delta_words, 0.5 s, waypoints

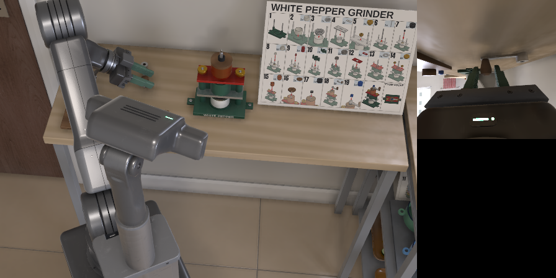R -165 1342 1214, 82 58 6, -7 0 100, 36. Base. Camera 1372, 1 80 59, 100 -1 0

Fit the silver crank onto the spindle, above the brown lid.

R left 4 up 48 away 6 tipnear 1 ccw 2 tipleft 16
